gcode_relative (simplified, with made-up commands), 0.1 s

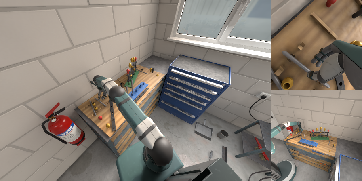R 711 207 59, -27 54 -80, 37 -71 -60, 23, tips 15 28 124, 23 65 126, 7 65 125. Base. Head -25 45. Camera 14 138 776, 64 -30 -71, -42 -91 0

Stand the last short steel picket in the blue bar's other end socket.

G91 G1 X-1.4 Y1.8 Z-3.7 A-0.1 B0.0 C0.2 S22.7
